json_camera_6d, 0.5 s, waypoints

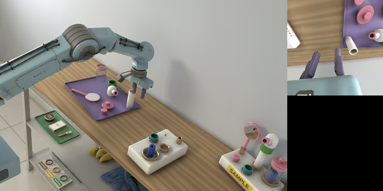R -39 -19 1272, -17 83 53, -74 -46 49, 41. Base. Camera 818, 17 -83 -53
{"arm": {"position": [-0.039, -0.019, 1.272], "rotation": [-0.649, 0.312, -0.694, -0.742, -0.461, 0.486], "gripper": 0.041}, "base": [0.000, 0.000, 0.000]}

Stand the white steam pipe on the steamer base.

{"arm": {"position": [-0.063, -0.052, 1.353], "rotation": [-0.674, 0.304, -0.673, -0.720, -0.471, 0.509], "gripper": 0.041}, "base": [0.000, 0.000, 0.000]}
